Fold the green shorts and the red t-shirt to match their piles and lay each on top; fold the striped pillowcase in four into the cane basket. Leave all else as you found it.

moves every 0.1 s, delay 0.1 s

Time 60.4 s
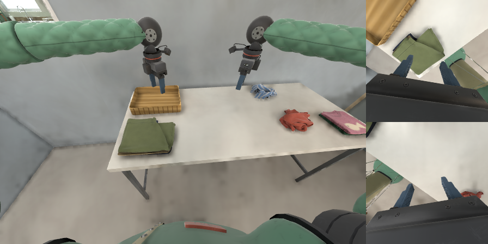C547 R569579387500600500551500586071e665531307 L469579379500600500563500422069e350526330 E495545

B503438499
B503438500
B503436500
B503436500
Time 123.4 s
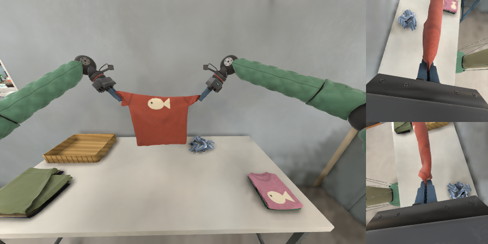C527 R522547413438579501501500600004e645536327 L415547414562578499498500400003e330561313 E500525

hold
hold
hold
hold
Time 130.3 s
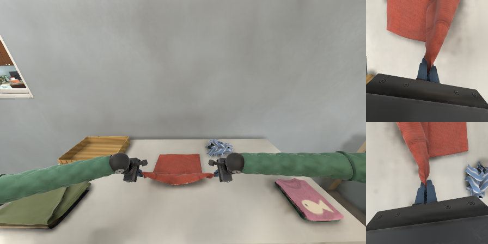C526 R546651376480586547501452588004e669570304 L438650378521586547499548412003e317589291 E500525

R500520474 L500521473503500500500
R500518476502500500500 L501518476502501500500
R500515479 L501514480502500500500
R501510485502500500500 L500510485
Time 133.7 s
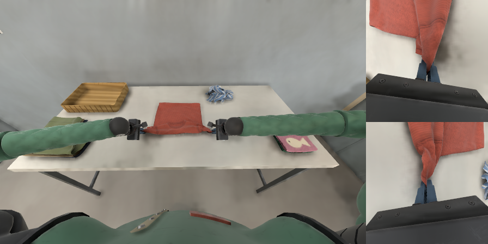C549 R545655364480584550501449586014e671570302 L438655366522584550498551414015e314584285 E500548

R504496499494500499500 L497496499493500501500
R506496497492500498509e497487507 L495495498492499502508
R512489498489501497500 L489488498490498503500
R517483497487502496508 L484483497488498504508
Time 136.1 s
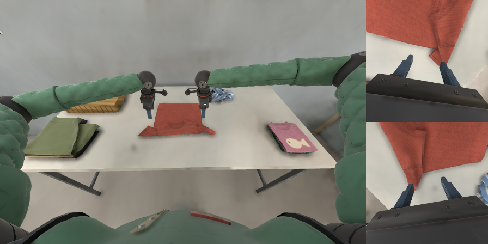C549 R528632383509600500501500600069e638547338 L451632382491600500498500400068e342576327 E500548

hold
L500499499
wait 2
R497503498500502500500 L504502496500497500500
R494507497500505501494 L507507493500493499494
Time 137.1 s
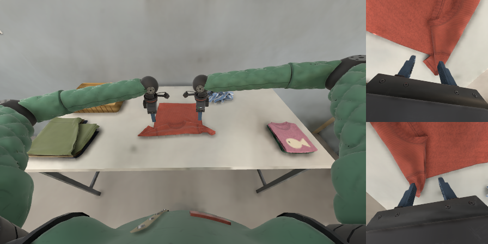C549 R524638381506600499513500599057e636550340 L455638379494600500516501401057e343580327 E500548

R489518494501511503500 L512518489501482497500
R491518495500511503494 L510517491501482497495e504514501
R493517496501511503500e495517503 L508518492501482497500
R495517497501510503500e497513502 L507517495501484497500
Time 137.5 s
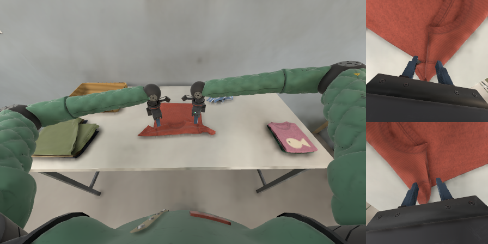C549 R520645380502600500529500596046e634555342 L459646375498600500541501409046e344585327 E500548

R497516498500506502500 L504516497500490498500
R499516498 L502515498
R499514499 L502514498
R500512499 L502511499
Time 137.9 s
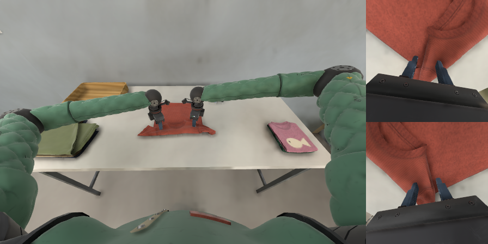C549 R518653379500600500535500594046e633559342 L461653374500600500552500414046e345590326 E500548

R500508498 L501508499
R501505498 L501506499
R500502499
hold
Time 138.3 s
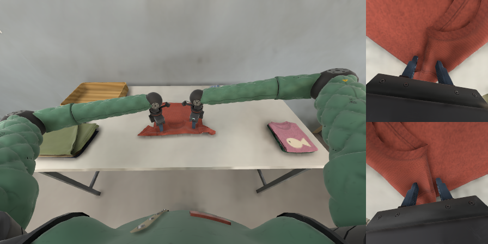C549 R518656379500600500535500594046e633562342 L461656374500600500551500414046e345592325 E500548

hold
R501499499
R501499499501500500490 L500499499501500500490
R500499498501500500490 L501499498501500500490
R500499497500500500490 L502499497500500500490
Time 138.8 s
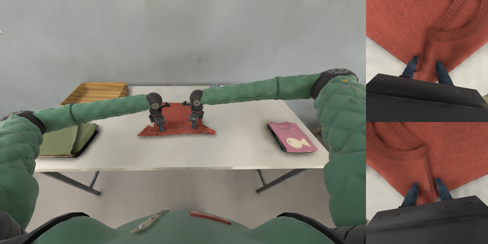C549 R518656379500600500535500594036e632562342 L461656374500600500551500414038e345592325 E500548

R500499496500500500493 L502499497500500500493
R500499496500500500490 L502499497500500500490
R499499496500500500490 L502499496500500500490
R499499496500500500490 L502499496500500501490
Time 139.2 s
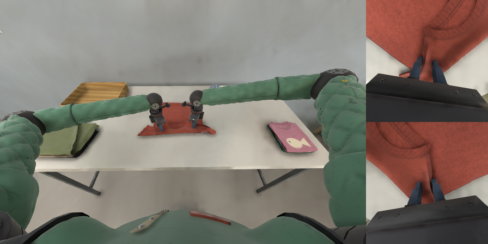C549 R518656378500600500535500594025e633562342 L462656373500600500551500414026e345592325 E500548

R499499496500500500490 L502499497500500501490
R500499497500500500492 L502499497500500500492
R500499497500500500493 L502499497500500500492
R500499496500500500495 L502499496500500500492
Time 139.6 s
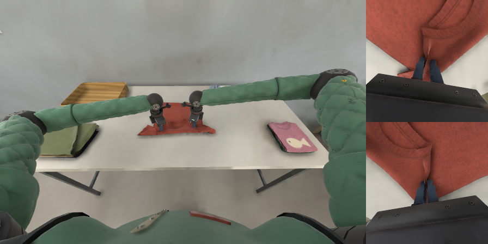C549 R517656377500600500535500594006e632562343 L462656372500600500551500414016e346592326 E500548

L502499497501500500495
hold
hold
hold
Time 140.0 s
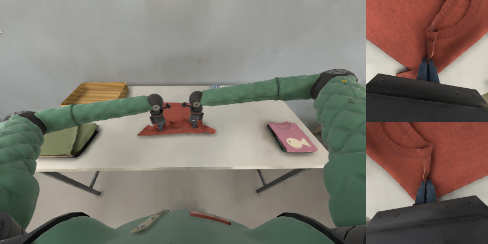C549 R517656376500600500535500594003e632562342 L463656371500600500551500414003e346592325 E500548

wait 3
R500493499 L500493499500501500500
R500485498501498500500 L500487499500503500500
R501477495501497500500e501489500 L500479497500505500500
R501472493500496500500e501485500 L501475494500507500500
R501469490500495500500 L501471493500508500500
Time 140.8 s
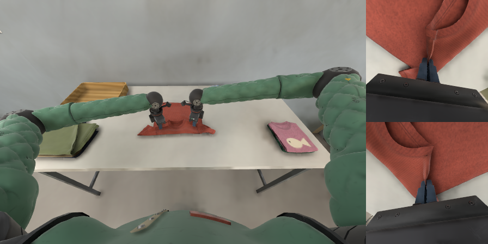C549 R517651375500600501533499594003e633559342 L462652371500600500548500412003e345590325 E500548

R501469488500493500500 L500471491500510501500
R502470483501491500500 L500472487501513501500
R501471479503489499500 L501472483503516501500
R501473474504488499500 L501474479504517501500e495485500
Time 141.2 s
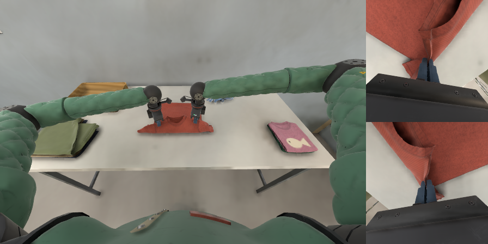C549 R517639371500600501524499597003e636553340 L462641368499600501535501406003e343585326 E500548

R501478472504488499500 L500478476503517501500
R502486473504488500500e504492496 L500486476503517501500
R501496474504489500500e502497498 L501496478504516501500
R501508474504489500500e501505499 L501508479505515500500
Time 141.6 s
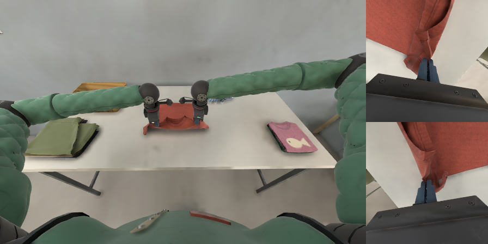C549 R518631360500600507507493599003e639547338 L462632359499600507510507401003e341580325 E500548

R502518475505489500500e502512499 L500516479505514500500
R502526476505489500500 L500523479505514500500
R501527478506489501500 L501524481505514500500
R501529479505489501500 L500525482505512499500
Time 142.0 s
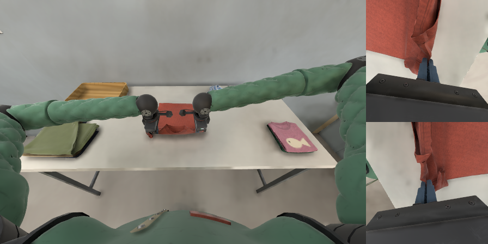C549 R518637351499599514491486599003e640551338 L462639351502599514489514402003e338582321 E500548

R501527482505490501500 L500525484505510499500
R501524485504491501500e499517499 L500523487505509499500
R501522488504492501500e499515499 L501522490504508499500
R501518491503494501500e500512499 L501517493503506499500
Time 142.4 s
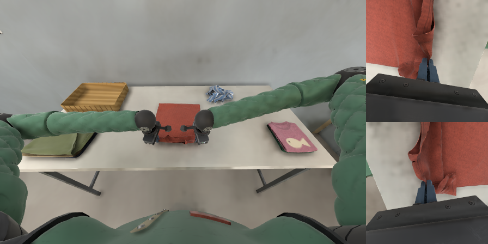C549 R518649343495598520477479595003e640559337 L462649344505598520474521406003e335587317 E500548

R501513493502496501500e500509499 L500512495502504500500
R501506496 L500505497
hold
hold
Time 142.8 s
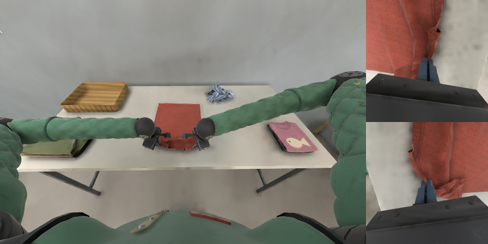C549 R518655341492597523472476593003e641562337 L462655343507597523468524408003e334590314 E500548

hold
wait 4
R501499499500500499510 L501499499499500500505
R501499499499500499516 L501499498498500500515
R501499497498500499500 L500498497498500501500
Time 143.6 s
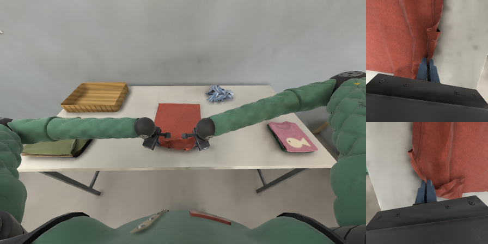C549 R518655341493597522472477593019e640561337 L462655342507597521469523408018e334590314 E500548

R501498496496500499513 L499498496497500501513
R502497494495500499500 L499497494496500502500
R502495491495501499507 L499495492495499502508
R505489485493502498500 L497489486492498502500
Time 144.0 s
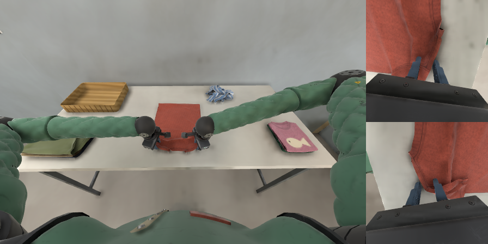C549 R519654339495598517472482594039e640561337 L461654341505598517468518407039e334589315 E500548

R507483483491503497507 L493482483491497503507
R511477489492504496500 L488477489493496504500
R515474499495506496507 L484475498495494504507e494482499
R520472508496507496500 L477472506496493504500
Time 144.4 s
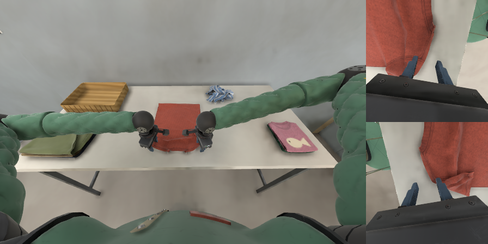C549 R522647334499600507476493597053e642556337 L457647336500600507473507404053e334586315 E500548

R523472513497507496507 L472471511497493504507
R525471516497507496500 L468470515497493504500
R525471517498506496507e515480485 L469471516497493504506
R523472518499506496500e513479487 L472472517498494504500
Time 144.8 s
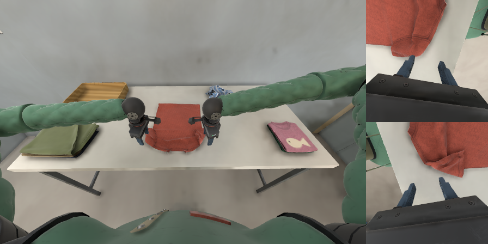C549 R531636340505600502486499599067e648548331 L446636342495600502482501402066e327577311 E500548

R522473520499506496506 L473473519500494504507
R520475521500506497500 L475474520501494504500
R520477521500506497505 L476476520500494504505
R518479520500506497500 L479479520500494503500
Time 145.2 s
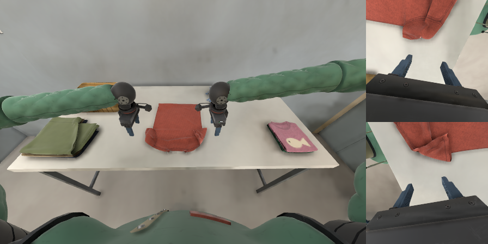C549 R541624350510599500495500600078e655539323 L433624351489599501492500400078e322568305 E500548

R515481519501505497500 L482481519500495503500
R512486515501504498500 L485486516501496502500
R509490510 L490490511
R504494504500501499500 L496494505500499501500
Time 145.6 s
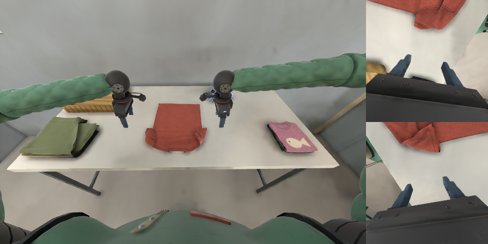C549 R546618356513599500501500600078e657537320 L427618358487599500498500400078e321566303 E500548

R501497501500501499503 L500496500500499501503
L501498499500500500503
L500499499500500500503
L501499499500500500503
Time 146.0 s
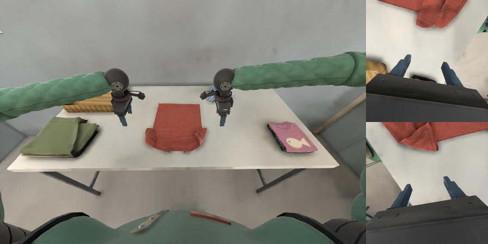C549 R546618357514599500502500600081e657536321 L426618359486599500498500400081e321565303 E500548

hold
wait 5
L501498498
hold
L500498499
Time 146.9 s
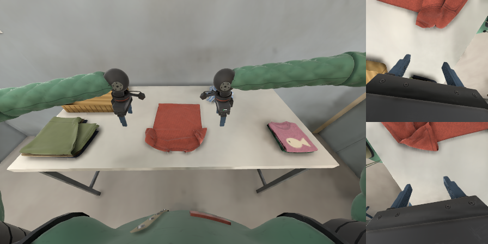C549 R546618357514599500502500600081e657536321 L427618358486599500498500400081e321565303 E500548

hold
R501499499500500500497 L502498500501499500497
R500500499500503501500 L507499506501497500500e507499512
R498501499501507501500e496501504 L513500513501494499500
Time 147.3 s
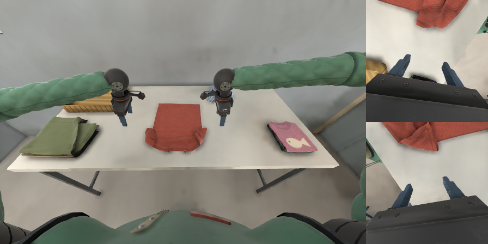C549 R547618357514599500502500600078e657536321 L427618359486599500499500400080e321565303 E500548

R497502500501510502500 L520500522500490498500
R495503500501513503495 L526501528501487498495
R494504500501516503500 L531502532501484498500
R493504500501517503497 L534503533501483497496
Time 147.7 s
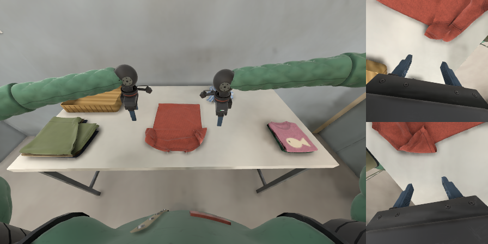C549 R545619357511599499518499598073e656537321 L436619369489599499515501401073e327566313 E500548

R492505501501517503500 L536504533502483497500
R492505500502517503497e496504505 L536504532502483497497
R492505500502517503500 L536504531502483497500e532509532
R491505500501518503496 L537505531502482497497e533509531
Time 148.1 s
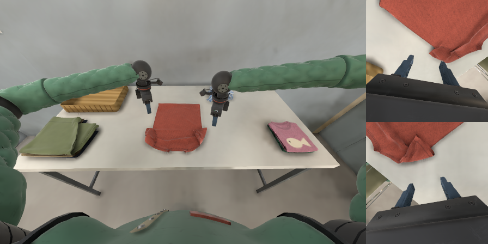C549 R541622358507600499542498591067e655538322 L450620382493600498539501408066e339570326 E500548

R490506501501517503500 L537505529502482497500e534510529
R490507502501517503497 L537506528502483497497e534512527
R490506502502517503500 L538506528502483497500e535511526
R490507501502517503500 L539507526502483497497
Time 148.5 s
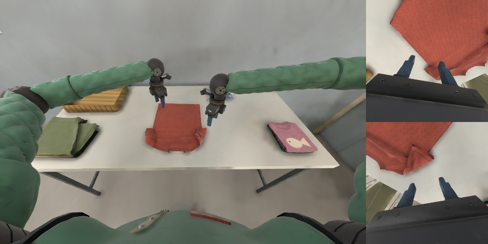C549 R536625359502600499566499575060e653541324 L468624396498600499564500423060e356574340 E500548

R490507501501517502500 L540507525502484499500
R489507502500517501495 L541507525502484500500
R488507503500516500500 L544508526501484501500
R487507502500516500500 L547510526501484501495e554507527
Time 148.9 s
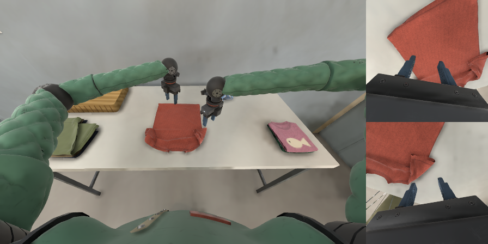C549 R533628360500600500581500559055e651543327 L483627406499600500578501438057e368577348 E500548

R487508502500517500500 L548511525501485501500
R487508502501517500495 L547510524502484501500
R486509502501517500500 L546511522502484501500
R486509502500517500500e485508513 L544512520502484501495
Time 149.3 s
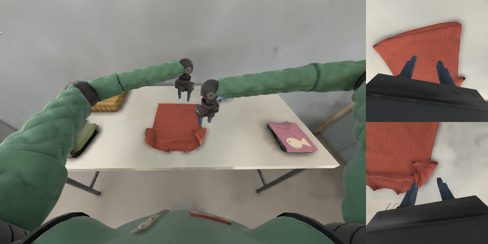C549 R527632361500600500592500538050e646546331 L503632416497600500590503457052e389579357 E500548

R486510502500517500500e487507512 L540514518501484501500
R487511502500516500495 L535514515501484501500
R489513502500515500500 L528515511501486501500
R489514501500513500500 L523516507502488500500
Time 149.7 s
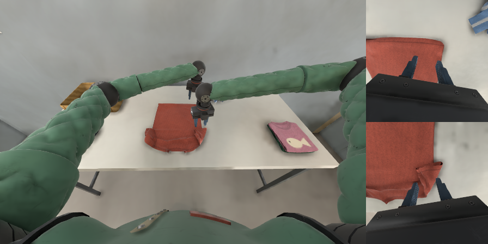C549 R522638362500600500599500515045e641549335 L519639423495600500598505479047e409583361 E500548

R491516500501510500500 L517517505501490500500e526511501
R493516500501508500497 L512517503501492500497e522509501
R494513500500506501500 L508513501501494500500e517508500
R496509499500504500500 L504509500e513507500
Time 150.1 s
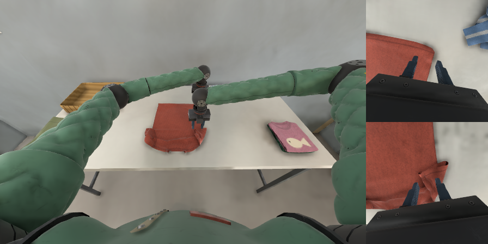C549 R519645363500600500600500501042e637553338 L527646425494600500600506493044e419586362 E500548

L501503500500499499500
L500500499
hold
hold
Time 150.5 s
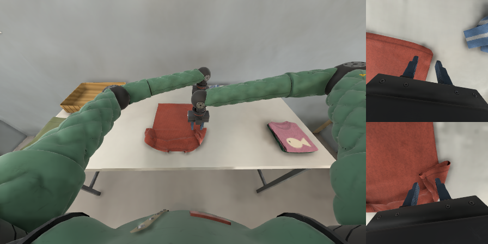C549 R518646363500600500600500498042e636555339 L527648425495600500600505495044e420588362 E500548

hold
R499499500
hold
R499499499
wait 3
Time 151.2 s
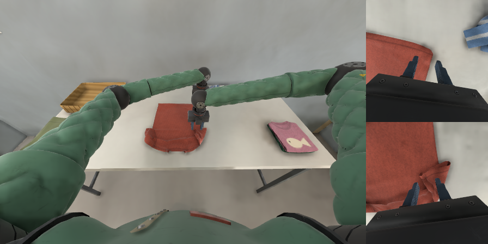C549 R519646363500600500600500498042e636555339 L527648425495600500600505494044e420588362 E500548

L498498499
R498498499
hold
hold
hold
